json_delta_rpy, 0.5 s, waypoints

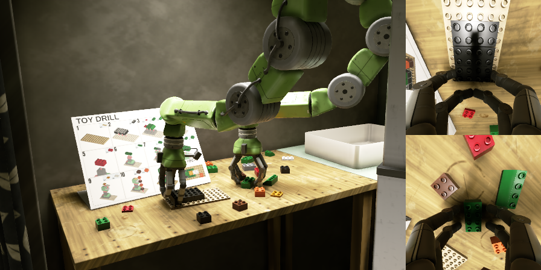R 399 -130 22, 0 0 -100, -96 -27 0, 47, tips 19 -32 146, 18 32 147, -18 31 146, -18 -32 147. L 512 136 29, 7 9 -99, -86 51 -1, 57, tips 18 36 146, 18 -37 146, -18 -6 139, -18 6 139. Base. Camera -233 901 427, 61 -77 -20, -79 -62 -4

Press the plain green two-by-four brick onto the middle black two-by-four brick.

{"right": {"position": {"x": 0.2, "y": 0.0, "z": -0.2}, "grip": 0.12, "thumb": {"thumb_x": 0.0, "thumb_y": 13.1, "thumb_z": -1.9}, "index": {"index_x": 0.0, "index_y": -16.5, "index_z": -2.9}, "middle": {"middle_x": 0.0, "middle_y": -15.7, "middle_z": -2.9}, "ring": {"ring_x": 0.0, "ring_y": 16.1, "ring_z": -2.9}}, "left": {"position": {"x": 0.1, "y": -0.1, "z": 1.4}, "rotation": {"roll": 0.0, "pitch": -0.4, "yaw": 0.0}, "grip": 0.48, "thumb": {"thumb_x": 0.0, "thumb_y": 2.7, "thumb_z": 0.2}, "index": {"index_x": 0.0, "index_y": -1.5, "index_z": 0.2}, "middle": {"middle_x": 0.0, "middle_y": -2.7, "middle_z": 0.4}, "ring": {"ring_x": 0.0, "ring_y": 2.7, "ring_z": 0.4}}, "base": {"forward": 0.2, "left": 0.1, "turn_left": 0.0}}
